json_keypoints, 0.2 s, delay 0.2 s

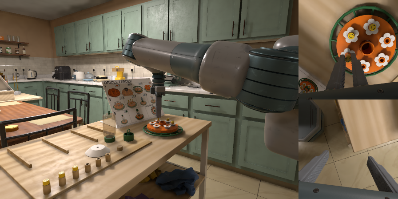R 585 -336 1008, 3 23 -97, 99 -11 0, 97. L 707 31 897, 0 0 -100, -91 42 0, 15. Base. Camera -90 626 1154, 82 -55 -17, -56 -83 0
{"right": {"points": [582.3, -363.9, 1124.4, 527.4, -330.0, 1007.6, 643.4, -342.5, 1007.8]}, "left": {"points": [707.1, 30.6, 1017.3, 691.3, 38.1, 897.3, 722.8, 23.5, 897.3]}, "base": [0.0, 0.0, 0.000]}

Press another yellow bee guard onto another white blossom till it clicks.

{"right": {"points": [582.6, -363.8, 1124.3, 527.6, -330.2, 1007.4, 643.6, -342.6, 1007.6]}, "left": {"points": [707.4, 30.4, 1001.4, 685.4, 40.8, 881.5, 728.7, 20.7, 881.3]}}
